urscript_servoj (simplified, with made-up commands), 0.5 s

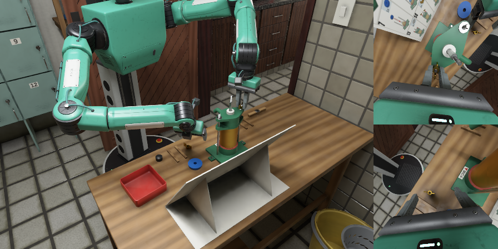R joints 65 38 -78 92 -80 75 -71, 563 -103 87, -25 46 -85, 88 47 0, 96. L joints 104 15 -114 74 -71 75 -28, 686 55 217, 0 0 -100, -99 -15 0, 17. Torso joints 629. Base. Camera 1154 -720 768, -57 57 -59, 72 69 -3
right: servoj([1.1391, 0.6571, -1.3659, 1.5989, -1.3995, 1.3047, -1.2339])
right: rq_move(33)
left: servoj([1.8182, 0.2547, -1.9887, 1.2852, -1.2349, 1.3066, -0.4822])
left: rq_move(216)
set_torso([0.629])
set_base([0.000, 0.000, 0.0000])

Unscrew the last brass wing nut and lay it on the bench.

right: servoj([0.8163, 0.7721, -1.0457, 1.5826, -1.0057, 0.8456, -1.2636])
left: servoj([1.8694, 0.2296, -2.0821, 1.2809, -1.1484, 1.2459, 0.3714])
left: rq_move(149)
set_base([0.000, 0.000, -0.0006])
